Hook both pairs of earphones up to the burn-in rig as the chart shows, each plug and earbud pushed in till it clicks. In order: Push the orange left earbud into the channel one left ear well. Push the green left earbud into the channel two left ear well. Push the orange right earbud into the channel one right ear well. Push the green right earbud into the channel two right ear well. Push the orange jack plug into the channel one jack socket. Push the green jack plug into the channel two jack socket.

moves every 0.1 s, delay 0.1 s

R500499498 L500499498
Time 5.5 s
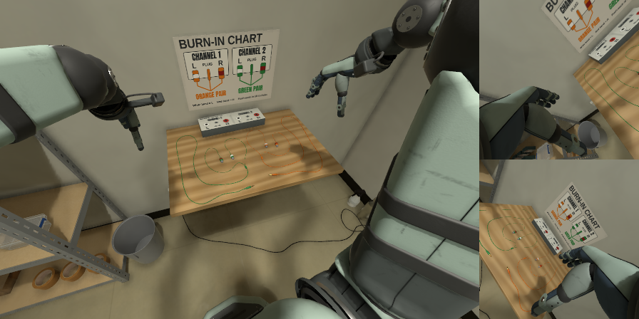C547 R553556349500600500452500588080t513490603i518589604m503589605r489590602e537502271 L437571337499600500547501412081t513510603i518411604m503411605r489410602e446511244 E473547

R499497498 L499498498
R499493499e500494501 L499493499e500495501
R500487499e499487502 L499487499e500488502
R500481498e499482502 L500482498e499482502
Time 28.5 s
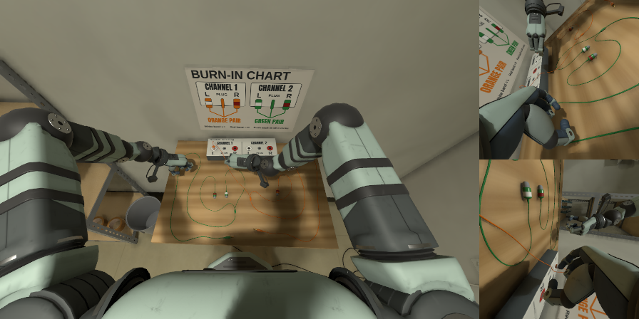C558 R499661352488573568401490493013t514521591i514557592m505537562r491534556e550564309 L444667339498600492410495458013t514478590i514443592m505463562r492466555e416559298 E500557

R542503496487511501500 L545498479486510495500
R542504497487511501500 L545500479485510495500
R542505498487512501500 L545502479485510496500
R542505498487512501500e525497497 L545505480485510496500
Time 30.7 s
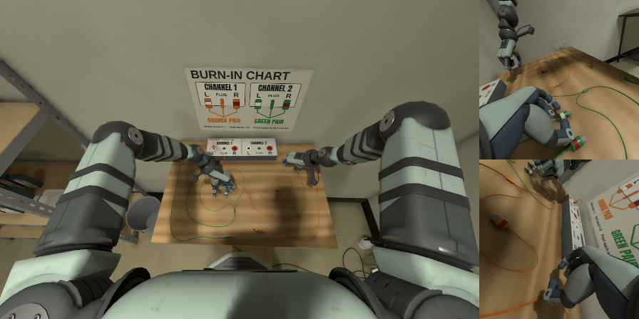C558 R556670349507599512415500552013t514521591i514557592m505537562r491534556e579560305 L485674320501587451401496490013t514478590i514443592m505463562r492466555e438576307 E500557

R499499499
L503500499
L507503499500501500500
L508507499500502500500
L506511499500502500500
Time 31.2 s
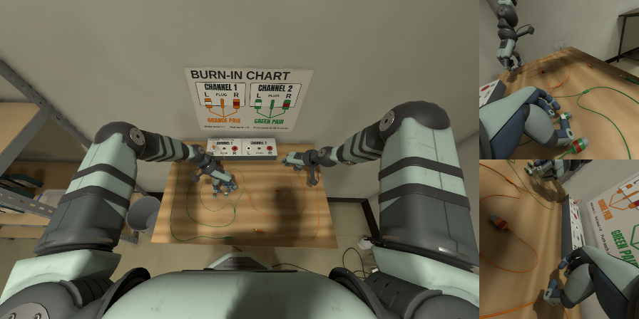C558 R556670349507599512415500552013t514521591i514557592m505537562r491534556e579560305 L487674321501587451401496491013t514478590i514443592m505463562r492466555e439577307 E500557

L503511499
L500510499500501500500
L499507499
L499504499
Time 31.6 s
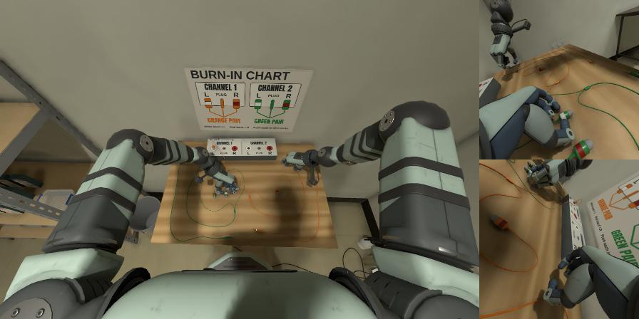C558 R556670349507599512415500552013t514521591i514557592m505537562r491534556e579560305 L488679321500587451400496493013t514478590i514443592m505463562r492466555e441582306 E500557

L499503499
hold
Li499499501
hold
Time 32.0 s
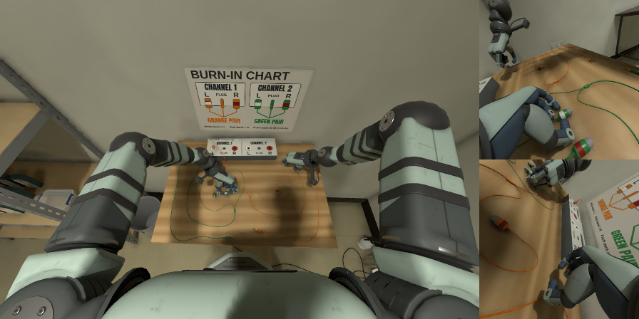C558 R556670350507599512415500552013t514521591i514557592m505537562r491534556e579560305 L488680321500587451400496493012t514478590i515444591m505463562r492466555e441584306 E500557

hold
L499501499t501497500i500502501
Lt500495500i500504501
hold
L498501498i500504501
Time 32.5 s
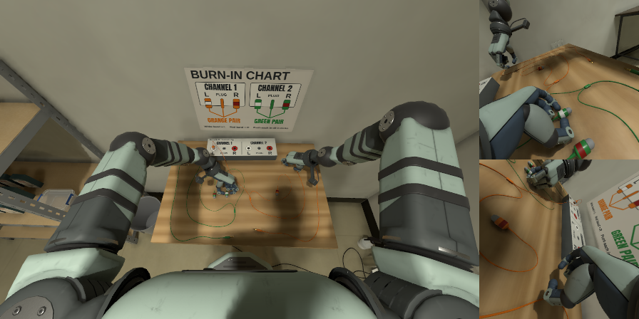C558 R556670350507599512415500552013t514521591i514557592m505537562r491534556e579560305 L489680321500587451400496493008t515475590i515446591m505463562r492466555e441584306 E500557

Lt500498500i500504501
Li500504500
Lt500498500i500505500
Lt500501499i500501499
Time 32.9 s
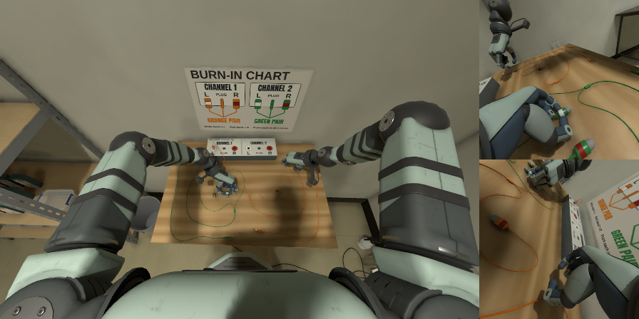C558 R556670349507599512415500552013t514521591i514557592m505537562r491534556e579560305 L489680321500587451400496493005t514473591i515449591m505463562r492466555e441583306 E500557

Lt501497498i501503498m500500498r500500498
L498500498t501494497i501506497m500500497
L498498499r500500497
L499496499m500500497
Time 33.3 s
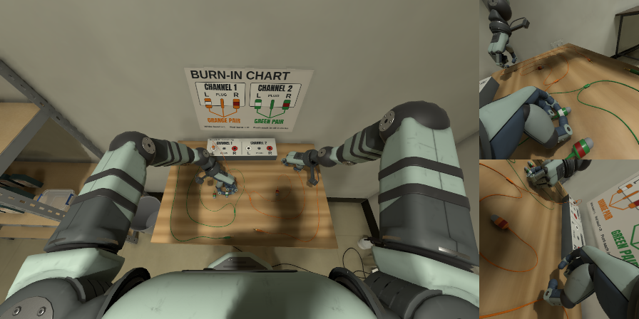C558 R556670349507599512415500552013t514521591i514557592m505537562r491534556e579560305 L488680321500587451400496493003t515473590i515451590m505463560r492466554e442583306 E500557

L500494498t500497499i500503500m500500497r500500498
L500492498501500500500i500502500r500500498
L499489499505500500500m500500497r500500498
L499487499510501499500r500500498
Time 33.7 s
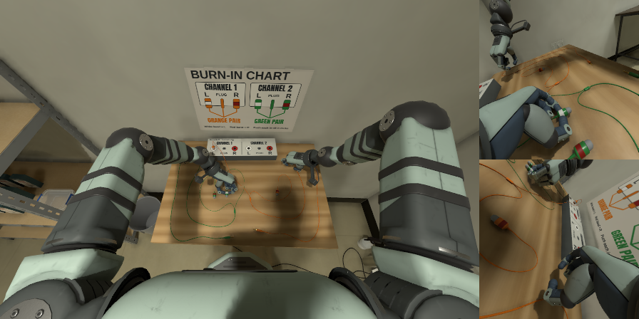C558 R556670349507599512415500552013t514521591i514557592m505537562r491534556e579560305 L488677321500588452400496493003t514472590i515450592m505463557r492466551e441581306 E500557

L500487499512502499500i501503498r500499498
L500490498511502499500e498481501
L500494498507501499500e495491500
Le498499500
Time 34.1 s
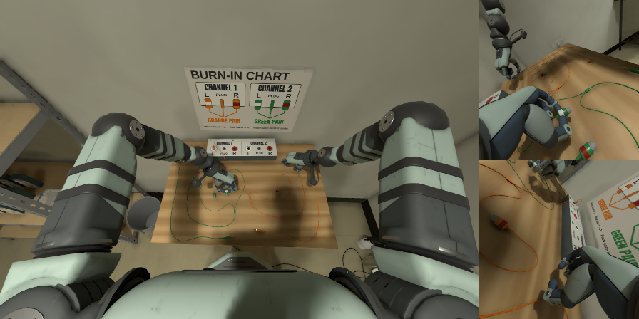C558 R556670349507599512415500552013t514521591i514557592m505537562r491534556e579560305 L488673321500594467400498495003t514472590i516450592m505463555r492465549e441571307 E500557

hold
hold
L500493504505501500500
L502486508511501499500
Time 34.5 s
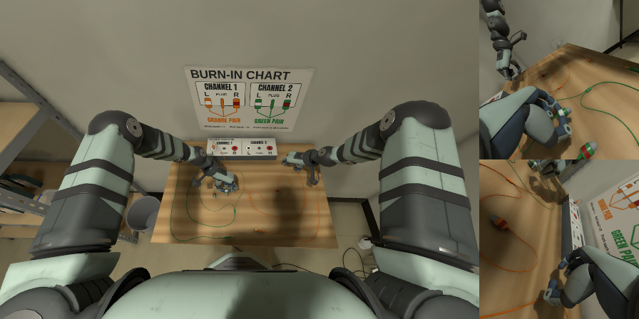C558 R556670349507599512415500552013t514521591i514557592m505537562r491534556e579560304 L488672321500595468400498495003t514472590i516450591m505463555r492465549e440569307 E500557

L505483512515501498500
L507483515517502498500
L509484518517502498500
L511486519517502498500
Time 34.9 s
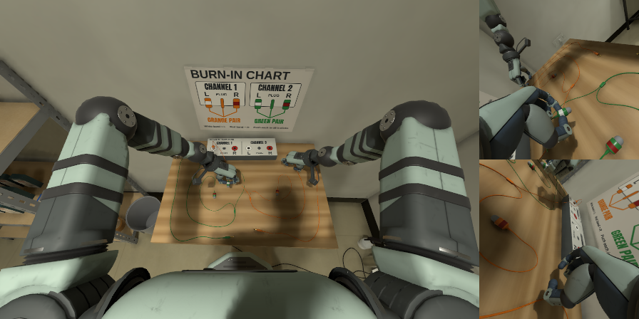C558 R556669349507599512415500552013t514521591i514557592m505537562r491534556e579560305 L491665329502600491400501497003t514472590i516450591m505463555r492465549e441560307 E500557

L512488519518502498500
L512489519518501498500
L513490519517501498500
L513492519517502498500
